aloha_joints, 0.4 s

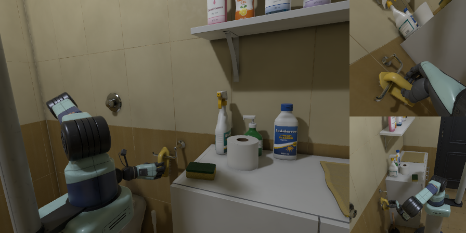R joints -65 81 -25 118 89 -59 96, 460 46 698, 98 -2 -19, 0 -100 9, 21, tips 16 27 124, 22 64 126, 4 63 126, -12 61 122, -28 60 109. Camera -369 -526 1148, 85 48 -20, 48 -88 -6
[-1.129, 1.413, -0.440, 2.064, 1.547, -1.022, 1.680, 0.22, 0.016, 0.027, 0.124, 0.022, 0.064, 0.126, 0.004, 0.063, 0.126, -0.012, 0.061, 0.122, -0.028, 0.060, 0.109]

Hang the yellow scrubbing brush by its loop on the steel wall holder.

[-1.129, 1.412, -0.440, 2.064, 1.547, -1.022, 1.679, 0.40, 0.016, 0.016, 0.124, 0.022, 0.075, 0.125, 0.004, 0.072, 0.125, -0.012, 0.074, 0.122, -0.028, 0.076, 0.109]
